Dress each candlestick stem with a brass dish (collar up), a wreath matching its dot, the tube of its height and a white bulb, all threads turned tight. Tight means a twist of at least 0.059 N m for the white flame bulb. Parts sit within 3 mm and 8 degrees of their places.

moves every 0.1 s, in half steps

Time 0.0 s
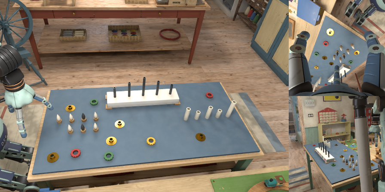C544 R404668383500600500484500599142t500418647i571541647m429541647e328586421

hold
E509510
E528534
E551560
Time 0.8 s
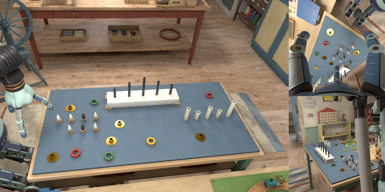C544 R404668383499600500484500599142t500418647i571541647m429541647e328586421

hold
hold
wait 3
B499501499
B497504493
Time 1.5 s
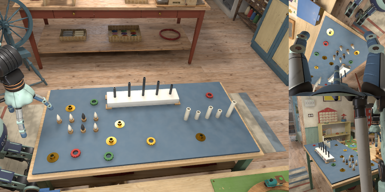C544 R404668383499600500484500599142t500418647i571541647m429541647e328586421

B492508485
B487514476
B483519467
B480523460
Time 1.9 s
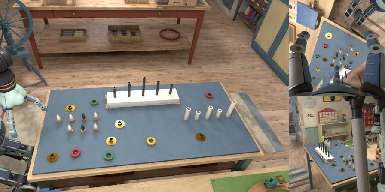C544 R397668382499600500490500599142t500418647i571541647m429541647e322586425

B476528453
B473532447
B471534442
B470536440
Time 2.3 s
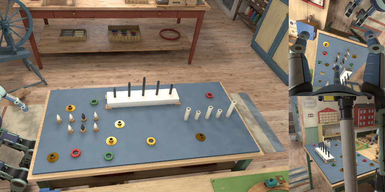C544 R376668384500600500507500600142t500418647i571541647m429541647e311586438

B468537437
B467538435
B468538436
B469538437
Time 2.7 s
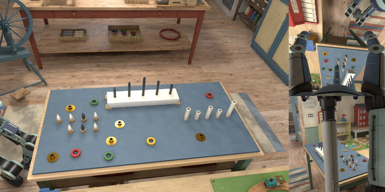C544 R352668389500600500526500596142t500418647i571541647m429541647e299586455

B470536439
B472533443
B474530449
B477527455
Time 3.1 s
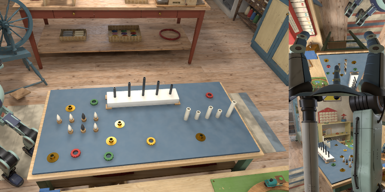C544 R333668398500600500543500590142t500418647i571541647m429541647e291586472

B481522462
B485518469
B488513477
B493507487
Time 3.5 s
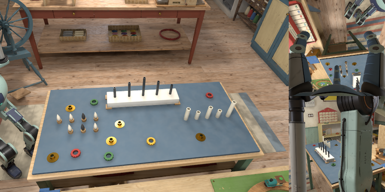C544 R323668404500600500551500586142t500418647i571541647m429541647e289586482

hold
B500501499
B500504498
B500507496
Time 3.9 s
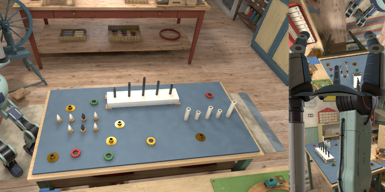C544 R322668405500600500553500585142t500418647i571541647m429541647e289586484

B500510495
B499513493
B499516491
B500518490
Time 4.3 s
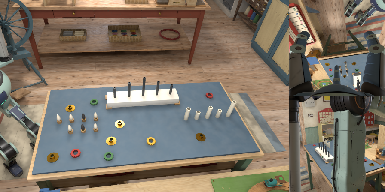C544 R323668409500600500554500584142t500418647i571541647m429541647e292586488

B500520489
B500522487
B500525486
B500527485
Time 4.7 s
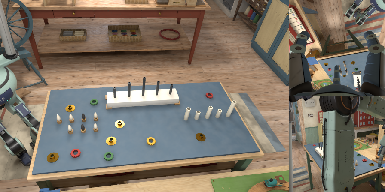C544 R325668415500600500557500582142t500418647i571541647m429541647e297586496

B500528484
B500530483
B500532482
B500534481
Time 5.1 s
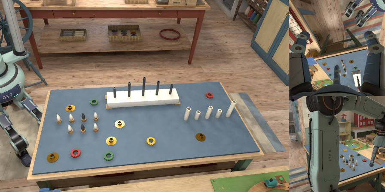C544 R328668424500600500561500579142t500418647i571541647m429541647e305586507

B500536480
B500536479
B500537479
B500537479
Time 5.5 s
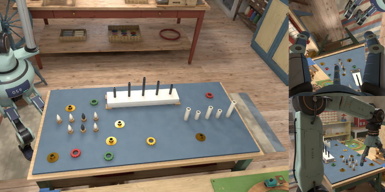C544 R334668436500600500567500575142t500418647i571541647m429541647e315586519

B500538478
B500539478
B500539478
B500539478
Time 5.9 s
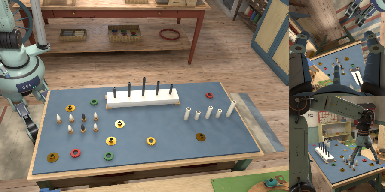C544 R339668446500600500571500570142t500418647i571541647m429541647e327586531

B500539478
B500539478
B500538479
B500537479
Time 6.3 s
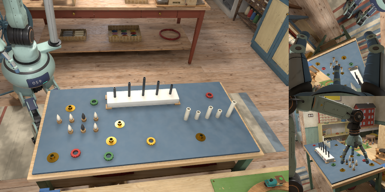C544 R347668458500600500576500565142t500418647i571541647m429541647e339586543

B500536479
B500535480
B500534482
B500532482
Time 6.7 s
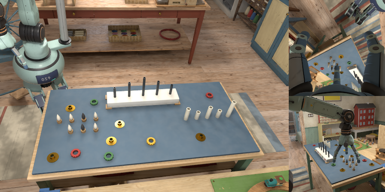C544 R353668467500600500580500561142t500418647i571541647m429541647e351586552

B500530482
B500529484
B500527485
B500525486
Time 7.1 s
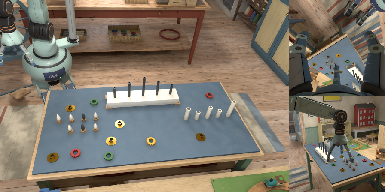C544 R360668475500600500583500556142t500418647i571541647m429541647e362586560

B500523487
B500520489
B500517490
B500515491
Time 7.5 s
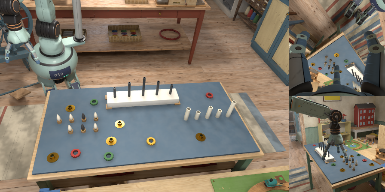C544 R364668480500600500585500553142t500418647i571541647m429541647e369586565

B500513493
B500510495
B500507496
B500504497
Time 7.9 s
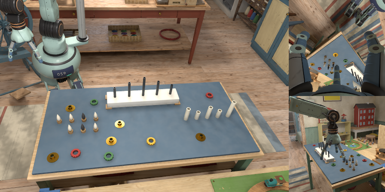C544 R366668482500600500586500551142t500418647i571541647m429541647e373586567

hold
B502503498
B507507494
B512512488
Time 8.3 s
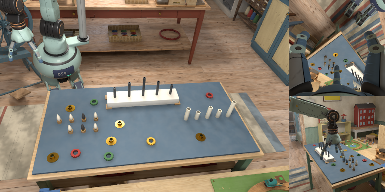C544 R367668482500600500586500551142t500418647i571541647m429541647e375586567

B517517484
B521522480
B525525476
B528528473
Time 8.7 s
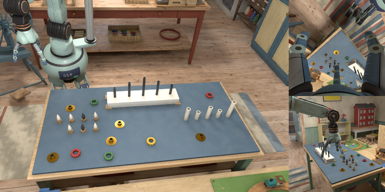C544 R375668479500600500589500545142t500418647i571541647m429541647e387586563

B531531471
B533533469
B535534467
B535534466
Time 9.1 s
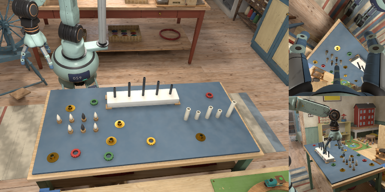C544 R386668474500600500593500537142t500418647i571541647m429541647e406586556

B536535466
B535534467
B534533468
B532532470
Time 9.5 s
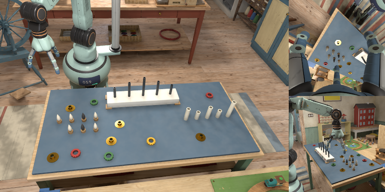C544 R397668466500600500596500527142t500418647i571541647m429541647e426586546

B529529472
B526526475
B522522479
B517518483
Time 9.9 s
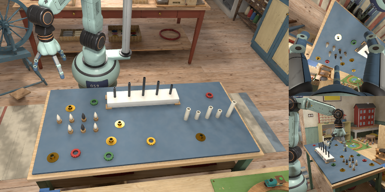C544 R405668460500600501598500519142t500418647i571541647m429541647e440586537

B513514486
B509509491
hold
hold
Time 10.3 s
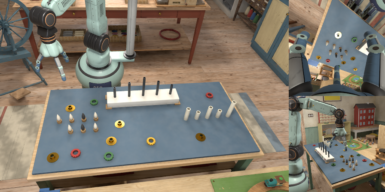C544 R408668457500600501599500516142t500418647i571541647m429541647e445586534

hold
hold
hold
hold
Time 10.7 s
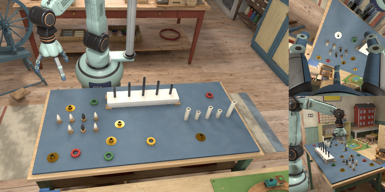C544 R407668458500600501599500516142t500418647i571541647m429541647e444586534

hold
R504498498500504500500t500509500i492495500m508495500
R508496496500508500500t500512500i490494500m510494500
R510508492500512500500t500511500i491495500m509495500
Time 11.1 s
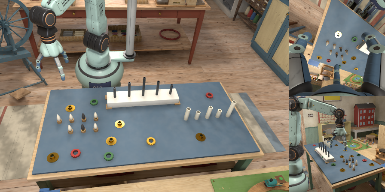C544 R408667457500600501599500513131t500426647i564537647m436537647e444586534

R512524489500514500500t500508499i491495499m509495499
R516538489500520500500t500506500i491495500m509495500
R519546487500524500500t500505500i491495500m509495500
R519554485498528500500t500506500i490494500m510494500
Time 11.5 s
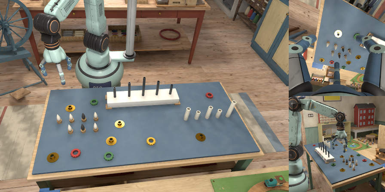C544 R411674455500600501600500501111t500435647i554531647m446531647e443587531

R517558485498530500500t500507500i490494500m510494500
R516558489500528498500t500508500i490494500m510494500
R514560491500528498500t500508500i490494500m510494500
R510560494498528500500t500508500i490494500m510494500
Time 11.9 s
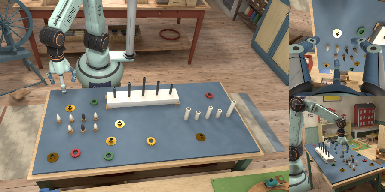C544 R415688452500600500597500477085t500444647i542524647m458524647e441588526

R506562496498526500500t500508500i489494500m511494500
R502562498500516500500t500508500i489494500m511494500
R500562498t500511500i489494500m511494500
R500560500t500512500i495497500m505497500
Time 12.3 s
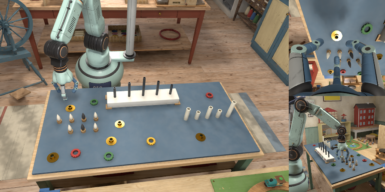C544 R416702451500600501593500464059t500455647i529517647m471517647e439589519

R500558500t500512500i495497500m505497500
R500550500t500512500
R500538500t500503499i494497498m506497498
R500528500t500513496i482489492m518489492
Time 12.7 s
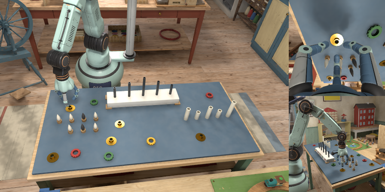C544 R416713451500600500594500465042t500469647i524514647m476514647e437592512

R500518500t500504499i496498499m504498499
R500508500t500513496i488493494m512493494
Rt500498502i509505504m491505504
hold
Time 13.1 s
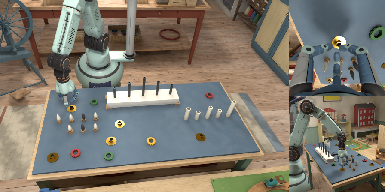C544 R416715452500600500594500465019t500478644i513508642m487508642e437592511

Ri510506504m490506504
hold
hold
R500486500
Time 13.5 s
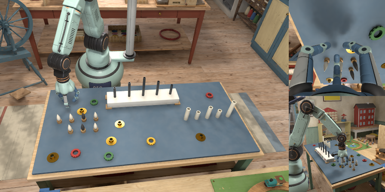C544 R416715452500600500594500465037t500473646i523513646m477513646e437592511

R500468500
R500450500
R500440500
R500448502
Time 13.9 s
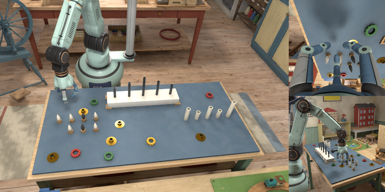C544 R416705451500600500594500465038t500473646i523513646m477513646e438590517

R500464500
R500482500
hold
hold
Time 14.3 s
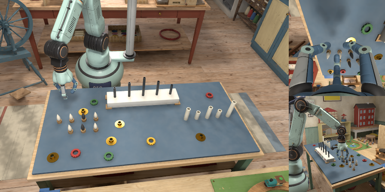C544 R416700452500600500594500465038t500473646i523513646m477513646e439589520

hold
R514494497500488500500
R528490493500472500500
R549508486500452500500
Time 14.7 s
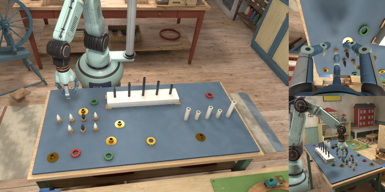C544 R419699451500600500597500474038t500473646i523513646m477513646e440589521

R567532481500436500500
R567554483500428500500
R555566485498430500500
R532558491498446498500
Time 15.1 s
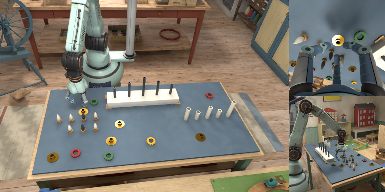C544 R432710447499600500597501525038t500473646i523513646m477513646e441591514

R514540497500464498500
R504520500500484500500
hold
hold
hold
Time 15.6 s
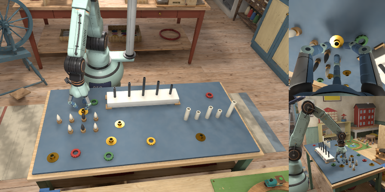C544 R434715447500600500591500541038t500473646i523513646m477513646e441593510

R498516500
R498530500
R500532500
R500528500t500506500i495497500m505497500
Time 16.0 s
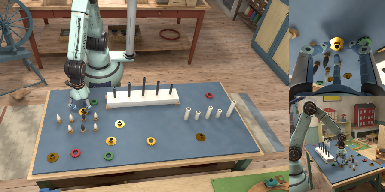C544 R434720447500600500591500541038t500473646i523513646m477513646e440594506

R500524500t500512500i490494500m510494500
R500518500498498500500t500505500i497498500m503498500
Rt500504499i494496498m506497498
R500502500500500500500t500504500i496498500m504498500
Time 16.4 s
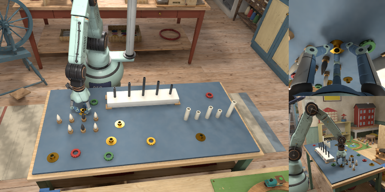C544 R434724447500600499591500541023t500481646i517510646m483510646e440596504

Rt500504499i495497499m505497499
Rt500507497i492495496m508495496
Rt500510495i487493493m513493493
Rm512493493
